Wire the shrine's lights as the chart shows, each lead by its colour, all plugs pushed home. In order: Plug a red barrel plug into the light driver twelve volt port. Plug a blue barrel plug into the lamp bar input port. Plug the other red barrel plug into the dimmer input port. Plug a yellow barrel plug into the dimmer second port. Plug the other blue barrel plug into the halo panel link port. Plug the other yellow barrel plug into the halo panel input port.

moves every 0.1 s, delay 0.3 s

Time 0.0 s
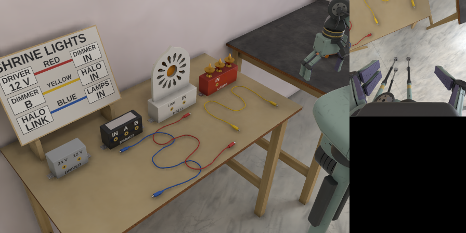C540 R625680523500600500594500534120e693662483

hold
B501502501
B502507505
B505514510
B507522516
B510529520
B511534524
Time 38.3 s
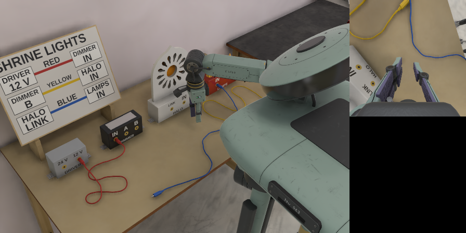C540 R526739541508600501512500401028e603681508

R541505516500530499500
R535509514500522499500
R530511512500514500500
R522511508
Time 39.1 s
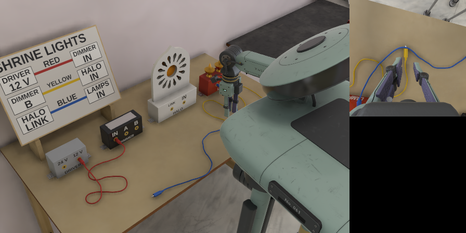C540 R557744553506600494440499420028e620682496

hold
R501507498501500499494
R503513497
R504517496
R505517497500499500500
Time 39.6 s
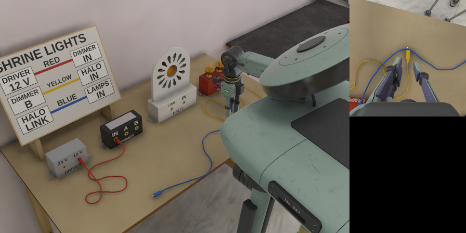C540 R558745554507600494440499420028e620683496

R504515498
R502513499
R501511499
R501509499
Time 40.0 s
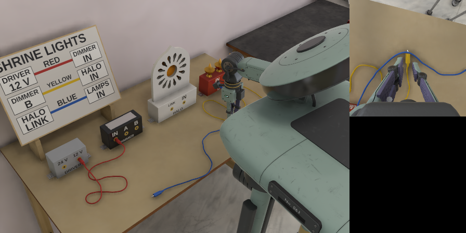C540 R560751553507600495440501420022e622685495

R500505499
hold
hold
R500500500500500500478
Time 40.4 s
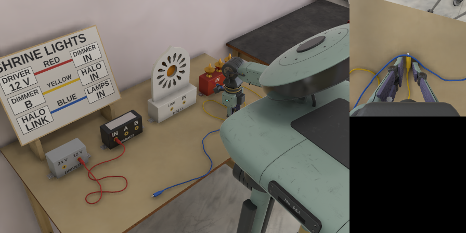C540 R561756552507600495441501420022e623687495

hold
hold
hold
hold
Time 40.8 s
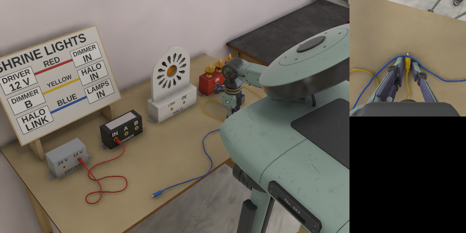C540 R561756552507600495441501420020e623687495

hold
hold
hold
R493499505
